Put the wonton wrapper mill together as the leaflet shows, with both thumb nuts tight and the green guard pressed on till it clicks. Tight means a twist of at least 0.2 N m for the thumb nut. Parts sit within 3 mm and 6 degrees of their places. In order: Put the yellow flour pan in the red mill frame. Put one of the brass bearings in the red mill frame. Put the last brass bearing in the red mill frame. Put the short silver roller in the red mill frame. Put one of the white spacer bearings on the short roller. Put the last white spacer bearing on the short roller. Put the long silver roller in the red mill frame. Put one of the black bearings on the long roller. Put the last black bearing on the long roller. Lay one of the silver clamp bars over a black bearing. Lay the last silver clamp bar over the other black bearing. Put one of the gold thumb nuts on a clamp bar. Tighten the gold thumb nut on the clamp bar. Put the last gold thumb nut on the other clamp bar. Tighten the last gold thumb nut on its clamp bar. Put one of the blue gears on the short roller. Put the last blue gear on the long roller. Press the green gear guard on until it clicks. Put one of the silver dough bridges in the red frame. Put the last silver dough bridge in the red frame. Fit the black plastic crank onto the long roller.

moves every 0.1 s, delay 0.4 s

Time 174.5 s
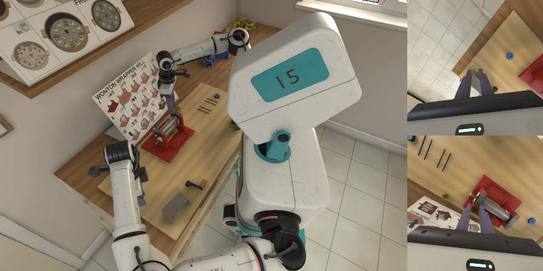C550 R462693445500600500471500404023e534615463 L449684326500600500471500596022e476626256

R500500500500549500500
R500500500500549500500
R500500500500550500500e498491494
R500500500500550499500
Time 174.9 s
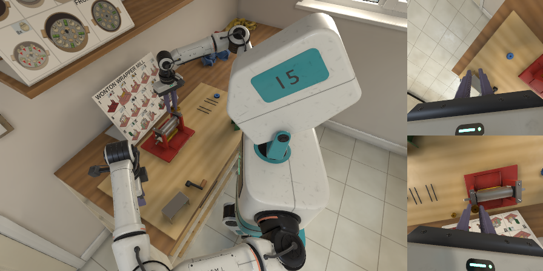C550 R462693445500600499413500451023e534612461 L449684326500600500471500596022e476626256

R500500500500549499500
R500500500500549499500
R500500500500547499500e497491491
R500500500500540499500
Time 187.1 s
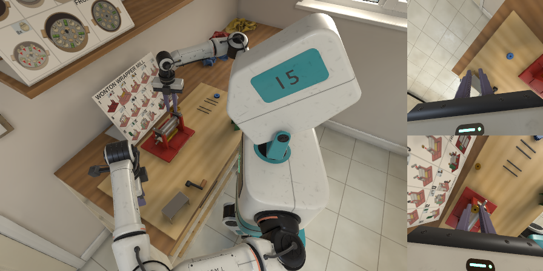C550 R462694445500600500599500485024e534621466 L449684326500600500471500596022e476626256

R500500500500548500500e500497499
R500500500500548500500
R500500500500548500500
R500500500500548500500
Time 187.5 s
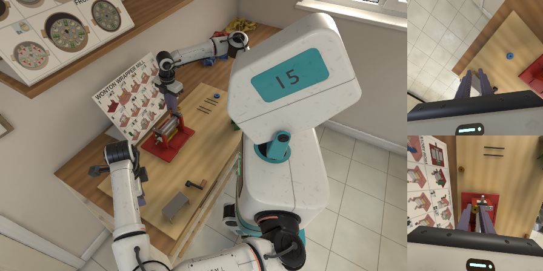C550 R462694445500600500568500427024e534619465 L449684326500600500471500596022e476626256

R500500500500548500500e501496498
R500500500500543500500
R500500500500536500500
R500500500500536500500
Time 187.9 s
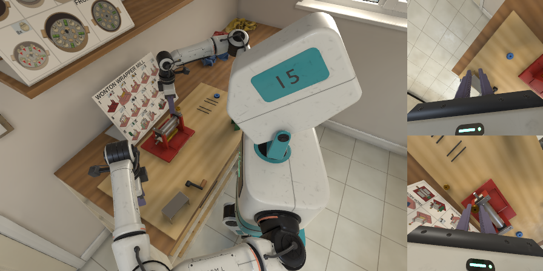C550 R462694445500600500501500400023e534617464 L449684326500600500471500596022e476626256

R500500500500539500500
R500500500500539499500e499495497
R500500500500536499500
R500500500500533500500
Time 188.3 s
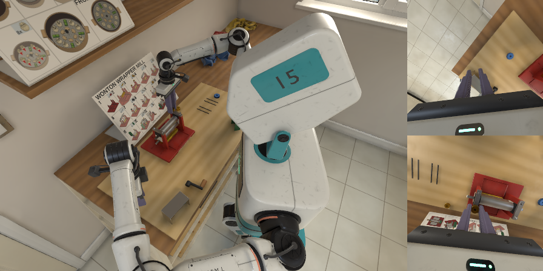C550 R462694445500600500445500417023e534615463 L449684326500600500471500596022e476626256

R500500500500529500500
R500500500500524500500
R500500500500520500500
R500500500500515500500
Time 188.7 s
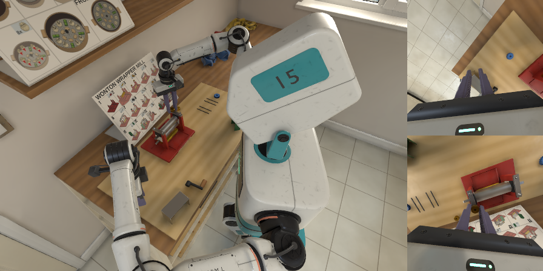C550 R462694445500600499409500458023e534612461 L449684326500600500471500596022e476626256

R500500500500510500500
R500500500500507500500e499501500
hold
hold
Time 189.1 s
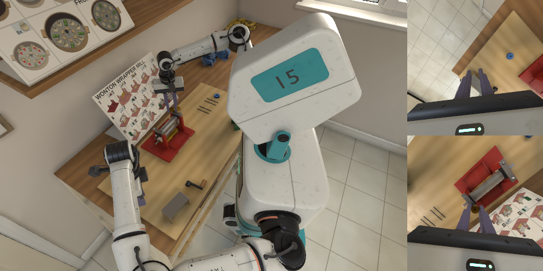C550 R462694445500600499401500487023e534610460 L449684326500600500471500596022e476626256

R500500500500507500500
R500500500500515500500
R500500501500524500500
R500500501500530499500
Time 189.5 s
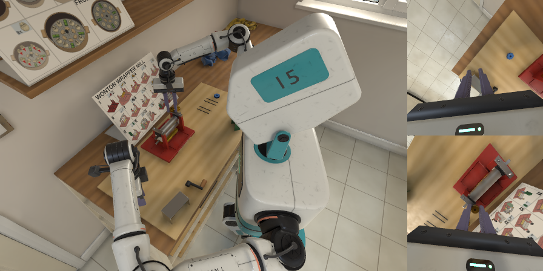C550 R462694445500600499400500492024e534610460 L449684326500600500471500596022e476626256

R500500500500530499500e498495496
R500500500500528500500
R500500500500524500500
R500500500500519500500
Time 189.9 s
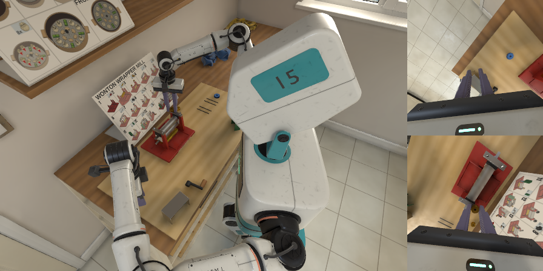C550 R462694445500600499403500526024e534608459 L449684326500600500471500596022e476626256

R500500500500514500500
R500500500500510500500
hold
R500500500500503500500
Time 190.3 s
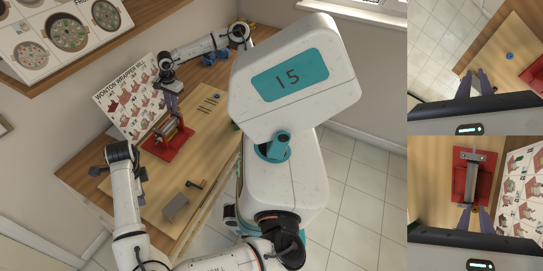C550 R462694445500600499418500558023e534606457 L449684326500600500471500596022e476626256

hold
hold
R500500500500500500514
R500500500500500500510
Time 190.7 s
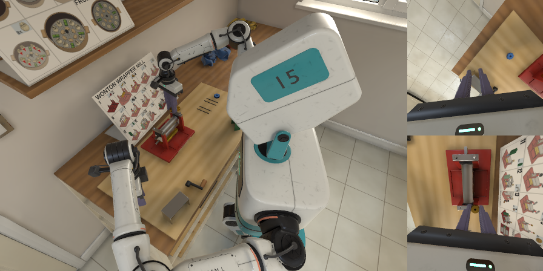C550 R462694445500600499424500565024e534605457 L449684326500600500471500596022e476626256

hold
hold
hold
hold
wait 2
